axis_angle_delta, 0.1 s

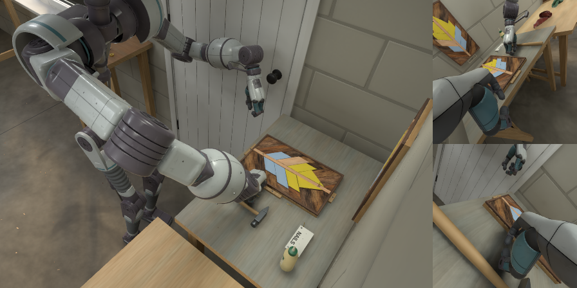R 651 -26 860, 18 10 -98, 3 99 10, 2, tips 24 42 133, 27 74 135, 9 54 93. L 488 329 948, 0 0 -100, -72 70 0, 8, tips 24 -38 133, 26 -78 135, 9 -55 93. Base. Camera 787 -750 1897, -27 63 -73, 90 43 3

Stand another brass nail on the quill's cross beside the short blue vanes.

right position: 0.0 0.0 0.0; gripper: 0.2; thumb: 0.0 0.0 0.0; index: 0.0 0.0 0.0; middle: -0.1 0.0 0.0
left position: 0.0 0.0 0.0; gripper: 0.8; thumb: 0.0 0.0 0.0; index: 0.0 0.0 0.0; middle: 0.0 0.0 0.0
base: 0.0 0.0 0.0
